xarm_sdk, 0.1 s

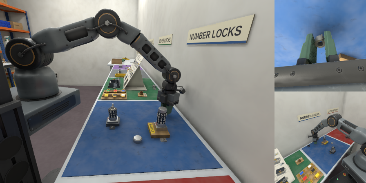R 253 -539 34, 0 0 -100, -59 -81 0, 19. Base. Camera -374 -503 338, 93 18 -32, 20 -98 5
arm.set_servo_cartesian([252.8, -539.4, 33.6, -179.9, 0.0, -35.9])
arm.set_gripper_position(173)
base.move(0.0, 0.0, 0.0)

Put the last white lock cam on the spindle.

arm.set_servo_cartesian([238.2, -514.5, 66.5, -179.4, 0.2, -56.4])
arm.set_gripper_position(0)
